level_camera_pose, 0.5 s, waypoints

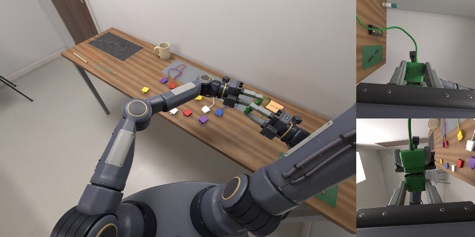R 275 467 361, -72 0 70, 0 100 0, 38. L 312 467 408, 92 0 -40, 0 -100 0, 38. Camera 709, 0 82 57, 100 0 0
R569617340428500570500600500038 L578617352592500460500400500038

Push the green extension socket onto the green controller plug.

R569617340428500570500600499027 L576617350591500459500400501027
